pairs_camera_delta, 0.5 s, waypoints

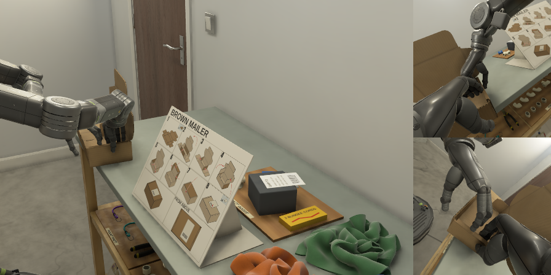R -329 36 1689, 1 91 40, -43 -36 83, 4, tips 16 34 122, 21 53 126, 5 53 124, -13 52 121, -27 51 110. L -411 32 1666, 40 90 18, -90 42 -10, 69, tips 15 -5 124, 21 -91 125, 4 -88 125, -12 -89 122, -28 -91 109. Base. Camera 1571, -1 -92 -39

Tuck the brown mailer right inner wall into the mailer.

R: position x=-2 y=+5 z=+1 rotation rx=-0.4 ry=-0.2 rz=+0.2 grip=-4 thumb thumb_x=+3 thumb_y=+26 thumb_z=-11 index index_x=-1 index_y=-19 index_z=-9 middle middle_x=+0 middle_y=-6 middle_z=-3 ring ring_x=+1 ring_y=-3 ring_z=-1 little little_x=+0 little_y=+0 little_z=+0 | L: position x=+0 y=+12 z=+7 rotation rx=+0.1 ry=-1.4 rz=+2.8 grip=-15 thumb thumb_x=+0 thumb_y=+0 thumb_z=+0 index index_x=-2 index_y=+11 index_z=+1 middle middle_x=+0 middle_y=+0 middle_z=+0 ring ring_x=+0 ring_y=-1 ring_z=+0 little little_x=+0 little_y=+0 little_z=+0 | base forward=+0 left=+0 turn_left=+0.0
